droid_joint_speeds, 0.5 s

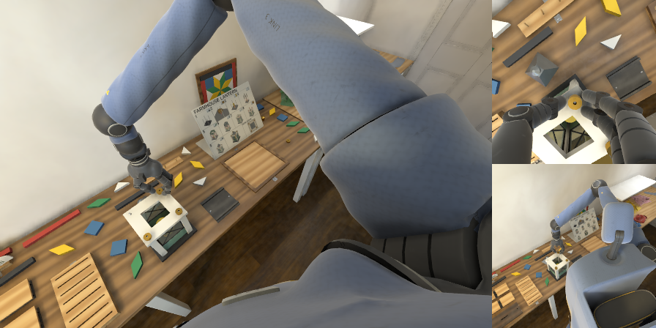R joints 107 2 -129 102 -50 8 -65, 672 106 209, 0 -1 -100, -29 -96 0, 26, tips 0 -25 177, 15 23 178, -15 23 178. Torso joints 890. Base. Camera 129 -33 901, 58 -26 -77, -40 -91 0

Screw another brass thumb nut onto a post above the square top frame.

[0.18, -0.16, -0.28, 0.03, 0.36, 0.11, -1.82, 0.83, 0.000, 0.000, 0.000, 0.000, 0.000, 0.000, 0.000, 0.000, 0.000, 0.003, 0.000, 0.000, 0.000]
